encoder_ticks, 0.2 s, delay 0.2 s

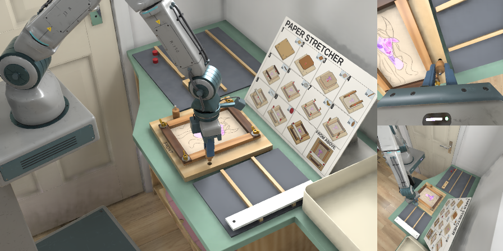R joints 42 41 -6 110 8 29 -31, 386 -352 77, 0 0 -100, -40 -92 0, 20. Torso joints 577. Base. Camera -226 -1227 1065, 41 65 -64, 81 -58 -7
2529,2517,1978,3303,2140,2375,1700,20,577,0,0,2048

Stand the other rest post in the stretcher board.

2533,2535,1982,3302,2142,2358,1698,0,577,0,0,2048
